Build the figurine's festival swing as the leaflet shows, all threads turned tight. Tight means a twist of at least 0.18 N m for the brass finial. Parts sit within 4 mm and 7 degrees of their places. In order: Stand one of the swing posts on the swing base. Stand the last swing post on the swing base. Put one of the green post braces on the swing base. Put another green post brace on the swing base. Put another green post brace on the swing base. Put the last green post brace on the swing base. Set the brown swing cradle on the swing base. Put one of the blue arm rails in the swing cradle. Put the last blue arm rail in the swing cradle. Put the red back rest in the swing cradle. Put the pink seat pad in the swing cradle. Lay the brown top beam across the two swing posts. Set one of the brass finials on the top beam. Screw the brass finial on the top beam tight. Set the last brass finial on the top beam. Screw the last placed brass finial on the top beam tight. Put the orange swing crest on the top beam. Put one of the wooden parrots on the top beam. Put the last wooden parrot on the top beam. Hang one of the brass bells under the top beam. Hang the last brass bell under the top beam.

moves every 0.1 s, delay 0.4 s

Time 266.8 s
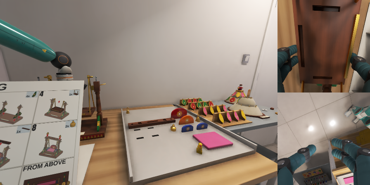C511 R615492198500600500400500508029t500476645i512523646m488523647e565415145 L417547355503600503521502402094t500556646i512445647m488445646e377456299 E546511

hold
L500500500
L500503500499500500500
L500505500
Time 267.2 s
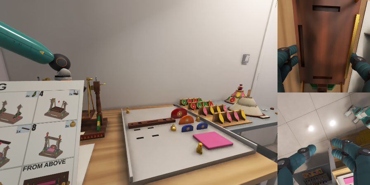C511 R615492198500600500400500509029t500476645i512523646m488523647e565415145 L417549353503600502521502402094t500556646i512445647m488445646e377456298 E546511

L500505501
L499505501500500500500
L499505500
L500505499499500501500
L500504500
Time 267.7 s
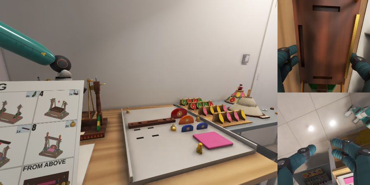C511 R615492198500600500400500509029t500476645i512523646m488523647e565415145 L417551353503600501521501402094t500556646i512445647m488445646e377456299 E546511

L500504500
L500505500
L500505500
L500505500
